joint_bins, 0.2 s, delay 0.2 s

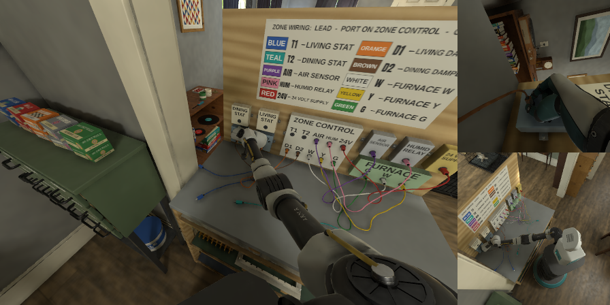R joints 53 18 43 41 -34 -78, 752 -413 927, 59 -39 -71, 73 63 26, 1, tips 19 35 124, 19 57 126, 7 45 63, -10 43 56, -22 42 51. Torso joints 363. Base. Head -25 39. Camera 81 -37 1474, 69 -33 -65, -42 -91 1

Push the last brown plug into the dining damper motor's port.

125 128 132 127 128 131 41 127 120 128 127 136 128 128 128 130 128 127 129 128 127 129 128 128 128 128 128 128
